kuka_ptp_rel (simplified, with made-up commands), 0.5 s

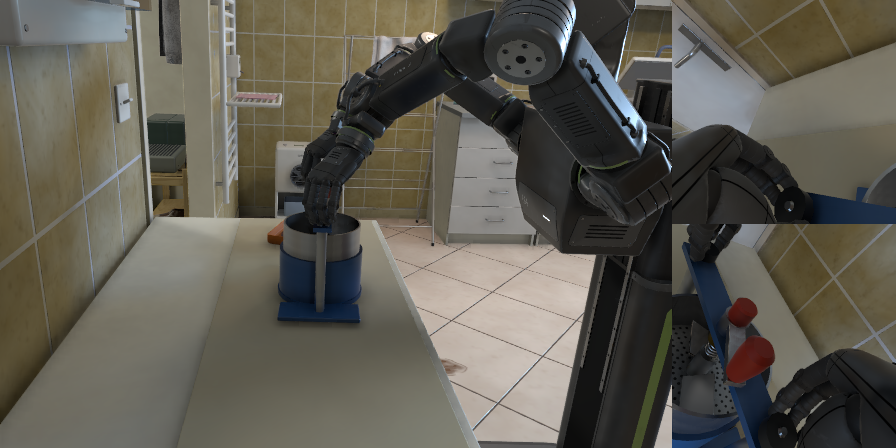R joints 128 32 -122 106 95 -43 39, 535 -58 994, 0 -1 -100, 83 56 0, 18, tips 4 25 103, 19 55 105, 3 57 105, -10 52 102, -23 53 92. L joints 137 19 -134 104 95 -75 117, 535 140 995, 1 0 -100, -69 -72 0, 20, tips 13 -24 104, 18 -57 106, 3 -56 105, -10 -52 102, -23 -54 92. Torso joints 625. Base. Camera 538 997 1275, -3 -95 -32, -100 1 4

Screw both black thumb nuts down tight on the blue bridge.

R: PTP_REL {A1 1.99, A2 -8.42, A3 -0.67, A4 -0.47, A5 -4.53, A6 -15.07, A7 34.14}
R: GRIP(1.1)
R: SET_thumb({thumb_x 2.5, thumb_y -19.5, thumb_z 10.6})
R: SET_index({index_x -0.4, index_y 10.6, index_z 5.1})
R: SET_middle({middle_x -0.5, middle_y 4.7, middle_z 2.1})
L: PTP_REL {A1 0.02, A2 0.11, A3 -0.03, A4 0.10, A5 -0.07, A6 0.04, A7 0.03}
L: GRIP(4.8)
L: SET_thumb({thumb_x -0.8, thumb_y 4.8, thumb_z 2.6})
L: SET_index({index_x 0.0, index_y -2.7, index_z 1.0})
L: SET_middle({middle_x 0.2, middle_y -0.9, middle_z 0.0})
